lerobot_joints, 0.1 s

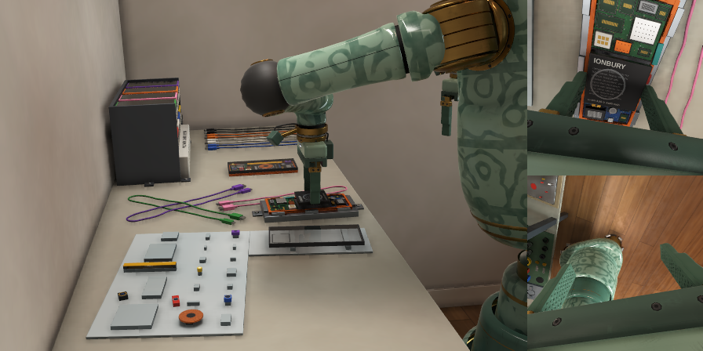R joints 102 61 -109 128 -126 91 -139, 379 -255 890, -1 0 -100, 0 -100 0, 110. L joints 80 39 -95 101 99 -92 148, 465 175 805, 0 0 -100, 82 -57 0, 71. Torso joints 295. Base. Camera -504 1121 1285, 73 -61 -31, -65 -76 -3
{"right_j1.pos": 101.9, "right_j2.pos": 61.2, "right_j3.pos": -109.4, "right_j4.pos": 128.4, "right_j5.pos": -125.9, "right_j6.pos": 91.0, "right_j7.pos": -139.0, "right_grip.pos": 100, "left_j1.pos": 80.1, "left_j2.pos": 39.1, "left_j3.pos": -94.6, "left_j4.pos": 101.5, "left_j5.pos": 99.2, "left_j6.pos": -92.0, "left_j7.pos": 147.6, "left_grip.pos": 65, "t1.pos": 294.7, "forward.pos": 0.0, "left.pos": 0.0, "turn_left.pos": 0.0}

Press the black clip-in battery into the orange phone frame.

{"right_j1.pos": 101.9, "right_j2.pos": 61.2, "right_j3.pos": -109.4, "right_j4.pos": 128.4, "right_j5.pos": -125.9, "right_j6.pos": 91.0, "right_j7.pos": -139.0, "right_grip.pos": 100, "left_j1.pos": 79.3, "left_j2.pos": 38.8, "left_j3.pos": -94.6, "left_j4.pos": 100.7, "left_j5.pos": 98.3, "left_j6.pos": -91.3, "left_j7.pos": 147.1, "left_grip.pos": 57, "t1.pos": 294.7, "forward.pos": 0.0, "left.pos": 0.0, "turn_left.pos": 0.0}
